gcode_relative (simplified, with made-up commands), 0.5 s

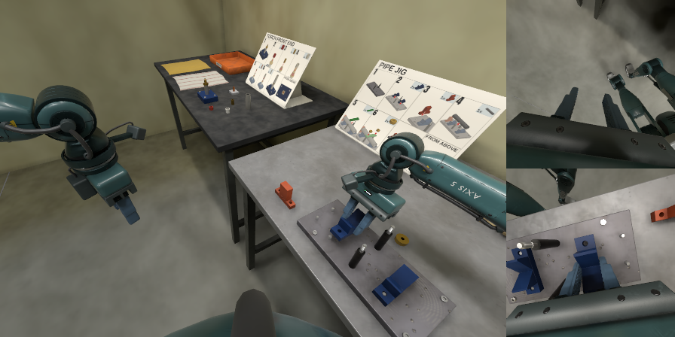R 425 -239 882, -12 21 -97, 87 49 -1, 32. L 387 254 984, 0 0 -100, -65 -76 0, 46. Base. Head 0 41. Camera 114 0 1334, 75 0 -66, 0 -100 0

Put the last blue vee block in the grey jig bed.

T1 G91 G1 X2.5 Y9.2 Z-1.4 A-0.8 B-0.7 C0.0 S0.0
